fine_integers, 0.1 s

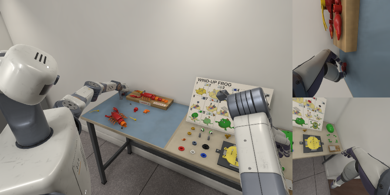R 633 -129 289, 0 0 -100, 100 0 0, 96, tips 15 -12 123, 21 106 124, 4 106 125, -13 107 122, -28 104 102. L 393 954 15, -17 69 -71, -97 -24 0, 11, tips 15 -28 125, 15 -65 126, 6 -44 74, -10 -40 66, -22 -39 59. Base. Camera 228 -386 685, 24 85 -48, 96 -29 -3
63305,-12879,28863,-22212,-22214,-2,9600,1495,-1202,12307,2111,10564,12424,395,10632,12533,-1255,10667,12163,-2814,10435,10223,39298,95444,1515,-19903,15679,8290,1099,1523,-2829,12456,1529,-6503,12577,611,-4353,7419,-963,-3996,6574,-2160,-3925,5949,0,0,0

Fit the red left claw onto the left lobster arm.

63301,-12865,28869,-22212,-22210,-5,9600,1492,-1200,12307,2112,10562,12425,393,10631,12533,-1256,10666,12164,-2815,10434,10224,39288,95452,1499,-19905,15682,8291,0,1623,-3629,12256,1629,-5803,12377,610,-4353,7133,-963,-3996,6274,-2060,-3925,5649,-6,-6,2
